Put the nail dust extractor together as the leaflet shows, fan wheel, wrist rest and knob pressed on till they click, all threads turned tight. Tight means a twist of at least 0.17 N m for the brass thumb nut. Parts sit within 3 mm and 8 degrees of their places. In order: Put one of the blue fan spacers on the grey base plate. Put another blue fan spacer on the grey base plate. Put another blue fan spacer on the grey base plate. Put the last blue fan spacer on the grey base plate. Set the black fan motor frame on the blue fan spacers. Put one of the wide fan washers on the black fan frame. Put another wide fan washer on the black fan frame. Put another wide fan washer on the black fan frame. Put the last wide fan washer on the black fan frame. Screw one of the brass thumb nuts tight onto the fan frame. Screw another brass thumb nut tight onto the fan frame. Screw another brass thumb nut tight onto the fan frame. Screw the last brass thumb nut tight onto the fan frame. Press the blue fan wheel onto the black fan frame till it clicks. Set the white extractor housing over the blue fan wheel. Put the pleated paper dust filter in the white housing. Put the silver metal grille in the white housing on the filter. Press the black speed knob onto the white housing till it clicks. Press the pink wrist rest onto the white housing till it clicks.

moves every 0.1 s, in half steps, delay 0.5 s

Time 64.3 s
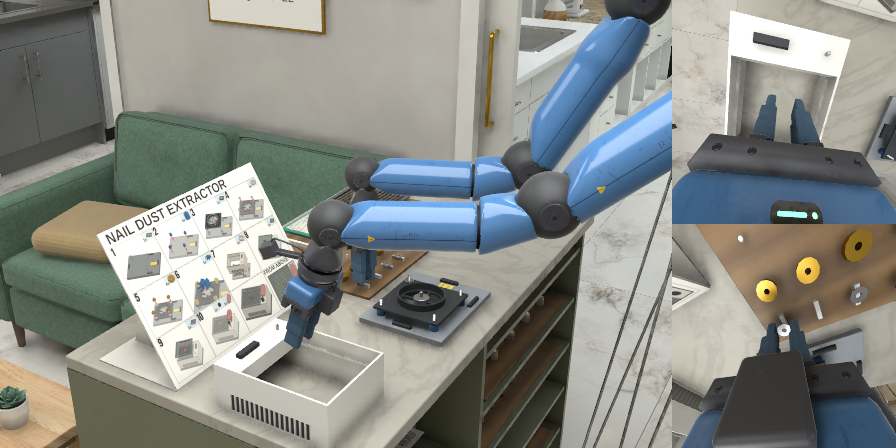C524 R511706648500600500573500569018e591644640 L481685554474595517553500585024e575620536

R512482449
R506490471498498498500
R503496486
R502498496500500500500
hold
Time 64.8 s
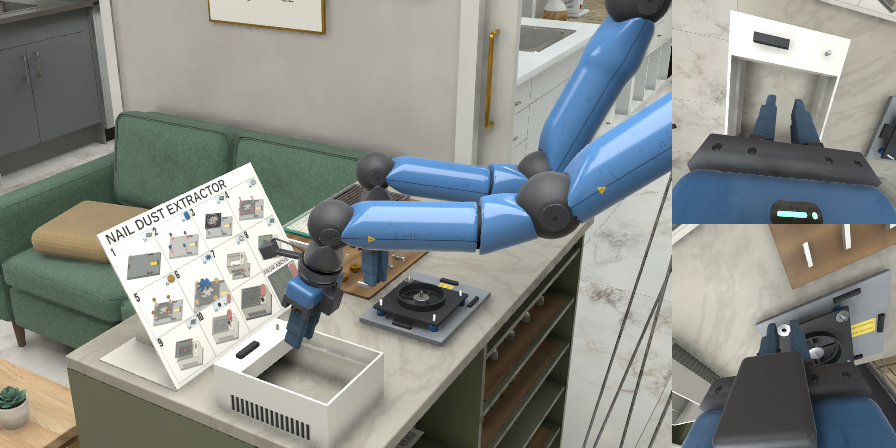C524 R517697625500600501571500570018e596646632 L481685554474595517553500585024e575620536

hold
hold
hold
hold
hold
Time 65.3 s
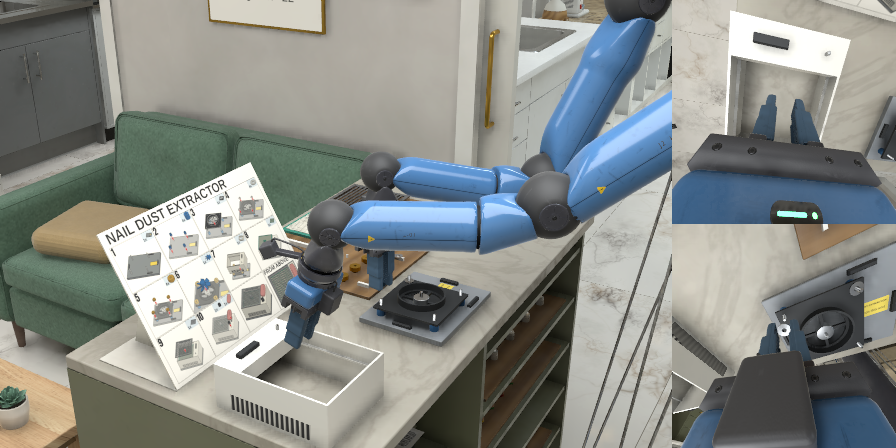C524 R518695619500600500571500571018e596646631 L481685554474595517553500585024e575620536

R502516498
R502532498
R502534500
R502530500
R502526500
R500520500
R500514500
R500508500
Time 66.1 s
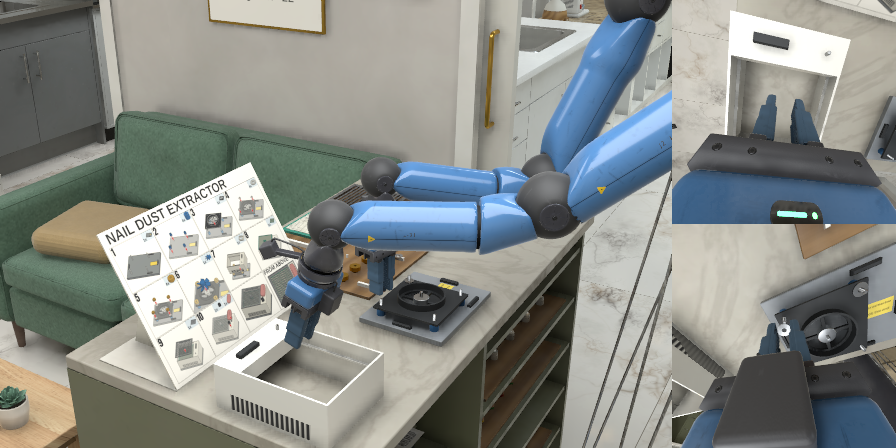C524 R518700619501600500571499571018e597646631 L481685554474595517553500585024e575620536

R502504500
hold
hold
hold
hold
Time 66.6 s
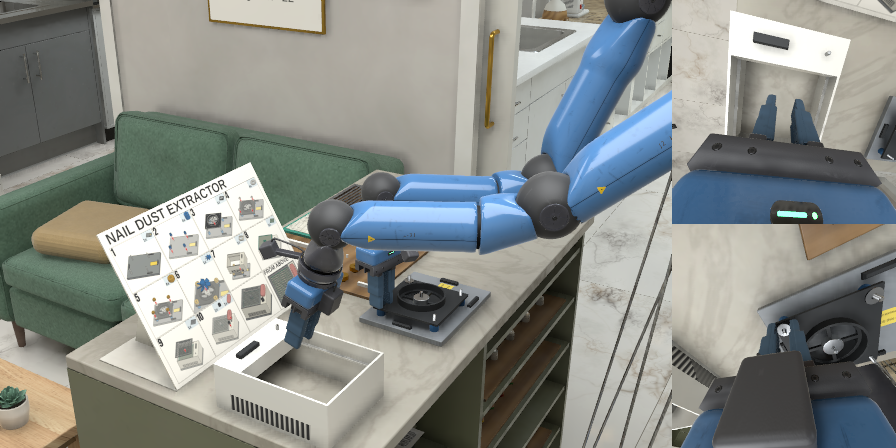C524 R518706619500600500571500571018e597646631 L481685554474595517553500585024e575620536

hold
hold
R500498500
R500496502
R498498502
R500502500
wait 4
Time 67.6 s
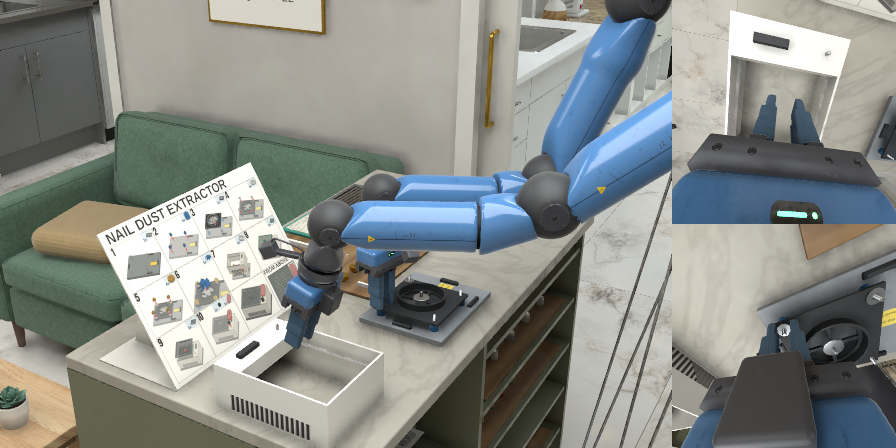C524 R518706619500600500571500571018e597646631 L481685554474595517553500585024e575620536

hold
hold
hold
R500500500500500500510
R500500500500500500509
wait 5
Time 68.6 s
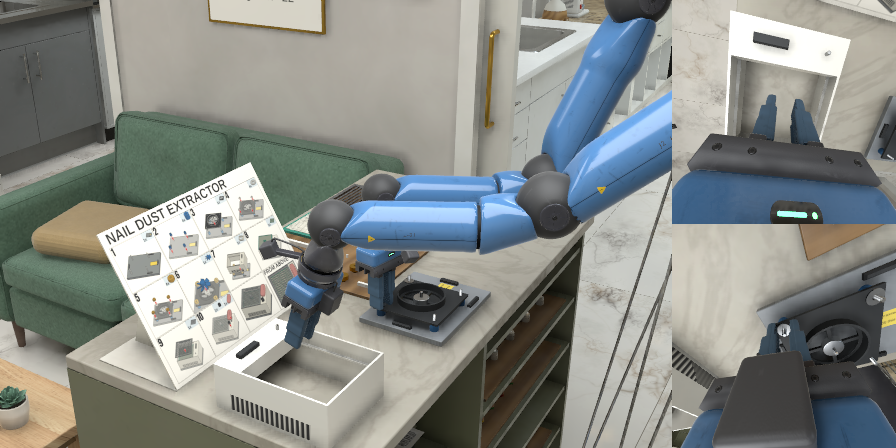C524 R518706619500600500571500571024e597646631 L481685554474595517553500585024e575620536

hold
R500484500
R500468504500500500505
R502466524
R506476546
R508492570500502500500
R510504587
R510508593
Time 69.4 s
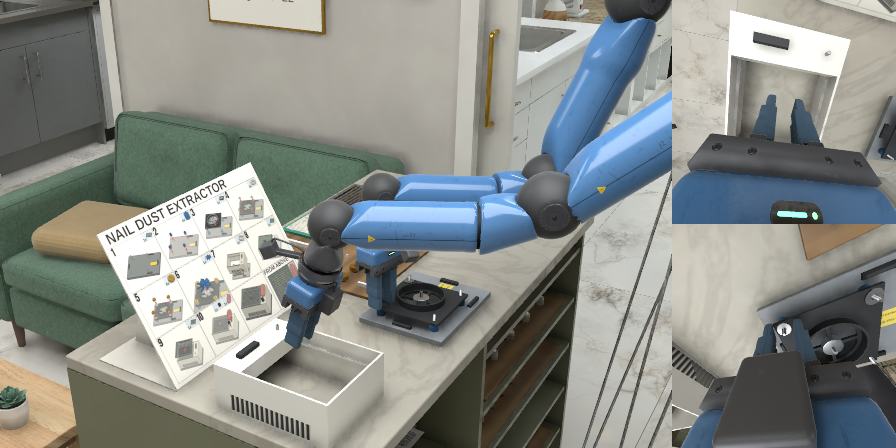C524 R518704619500600500571500571027e597646631 L481685554474595517553500585024e575620536

R510510593500502500500
R510510593
R510510591
R508510592
R508508588502502500500
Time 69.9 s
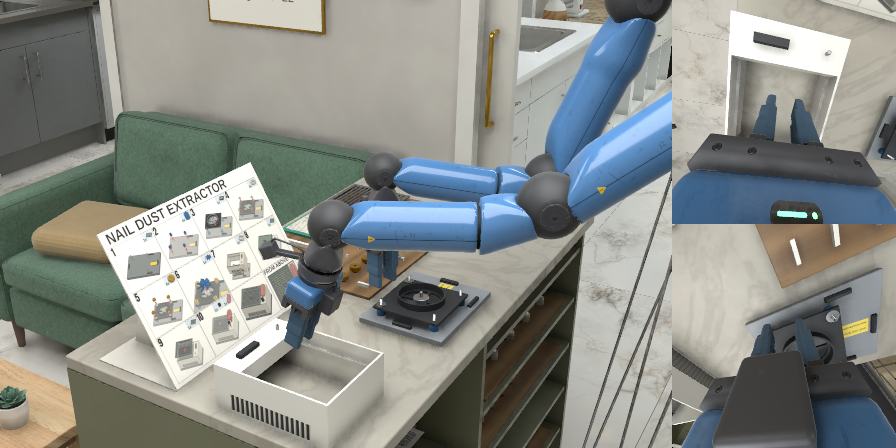C524 R520700637500600500571500570032e600648637 L481685554474595517553500585024e575620536

R508506570
R506504550
R502502528
R501500512
R500498504
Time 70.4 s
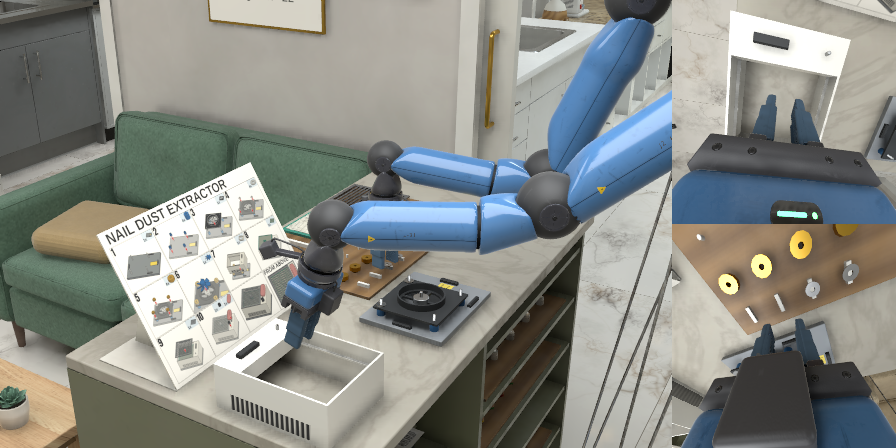C524 R522703663500600500572500569032e600647645 L481685554474595517553500585024e575620536

hold
hold
hold
hold
hold
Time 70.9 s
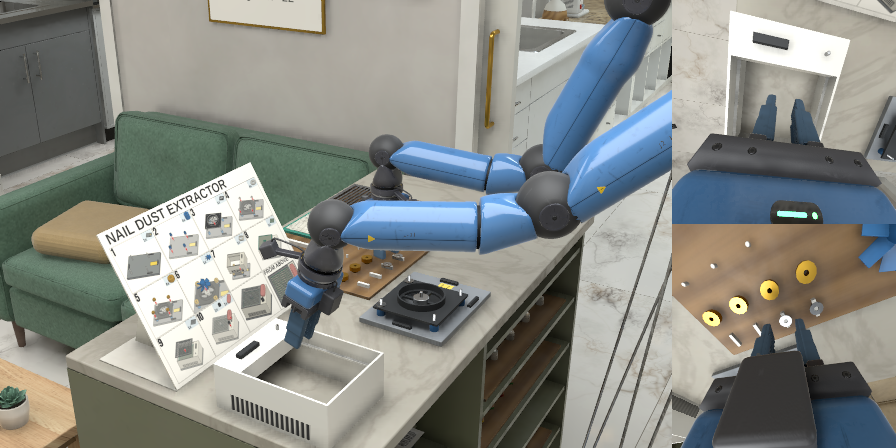C524 R524704673500600500573500569032e599647647 L481685554474595517553500585024e575620536

R502516500
R504530502
R504530502
R502524500
R500514500
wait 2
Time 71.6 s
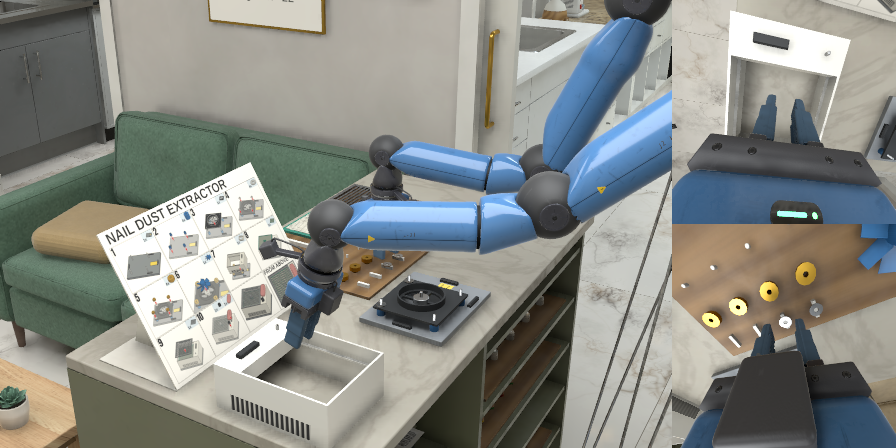C524 R524707673500600500573500569032e599647647 L481685554474595517553500585024e575620536

R502498500500500500476
hold
hold
hold
hold
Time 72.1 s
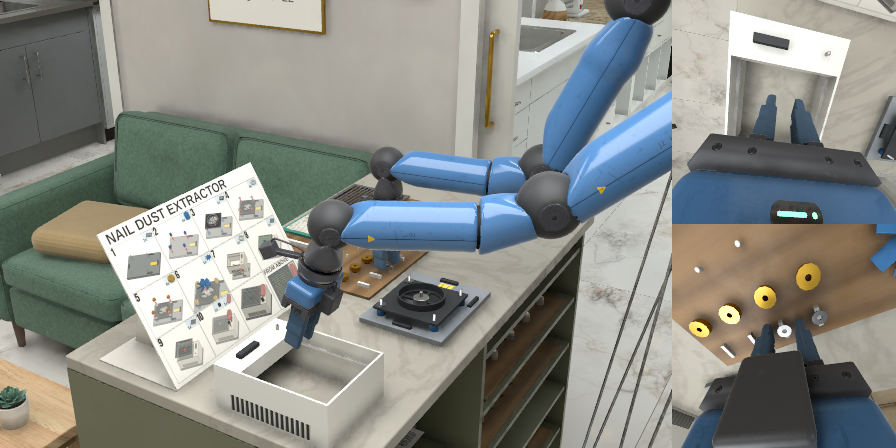C524 R524711673500600500573500569032e599647647 L481685554474595517553500585024e575620536

hold
hold
hold
R500492500
R502484496
R514474481
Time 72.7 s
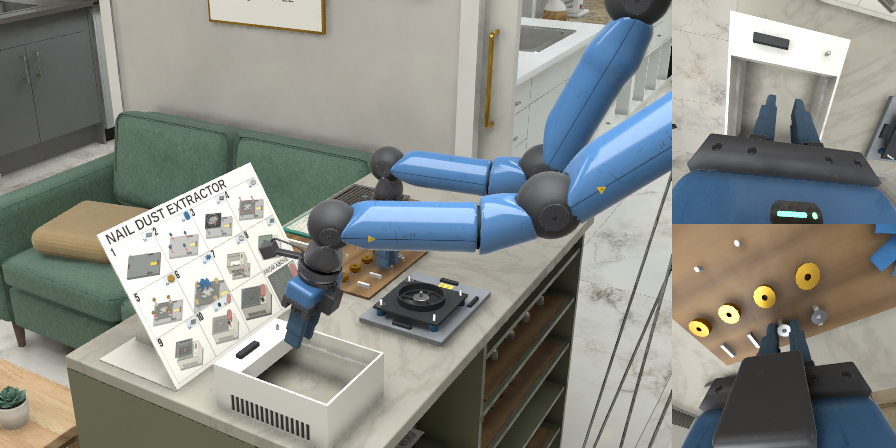C524 R524711673500600500573500569018e600647647 L481685554474595517553500585024e575620536

R531466461
R545470440
R556478427498498500500
R560480423
R560482423
R560482423500498498500
